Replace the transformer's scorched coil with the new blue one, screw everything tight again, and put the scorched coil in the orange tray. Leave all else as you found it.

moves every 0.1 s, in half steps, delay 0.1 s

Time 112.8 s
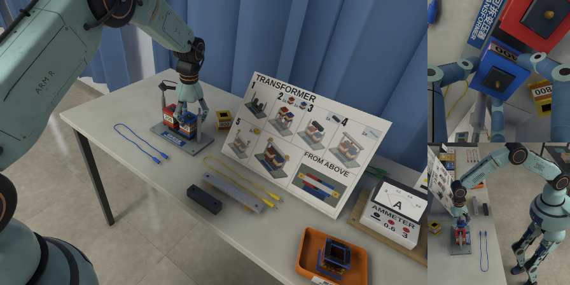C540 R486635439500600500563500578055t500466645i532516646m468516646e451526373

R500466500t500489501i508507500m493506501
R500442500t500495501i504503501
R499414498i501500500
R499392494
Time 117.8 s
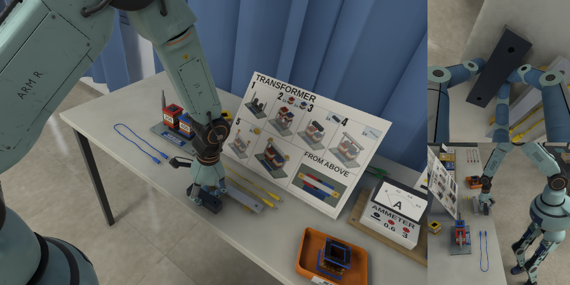C540 R502653368500600500562500579023t500472647i510512641m491512642e468512348

R446432547
R435430565i498484495m503483494
R432434580t500525488i499484495m502483494
R437438591
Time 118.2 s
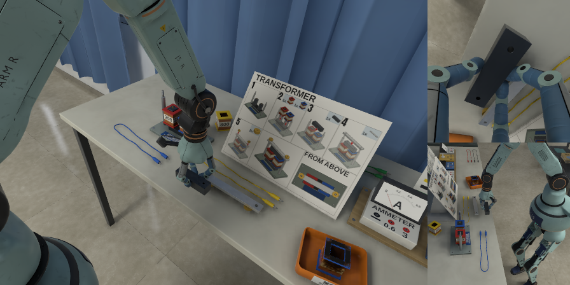C540 R492640378500600500562500579023t500471647i510511642m490511642e456504347

R444440601501502502500i501484496m501483495
R450446605
R461450611i502484496m499482496
R470452616
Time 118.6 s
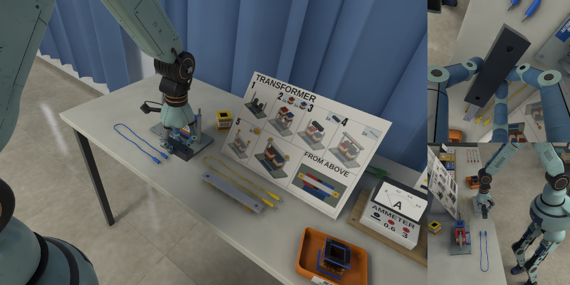C540 R479628399500600500562500578023t500470647i510510642m490510642e446501351

R482458619i503484497m498482496
R494464622
R506474619
R515488615t500527487i503484497
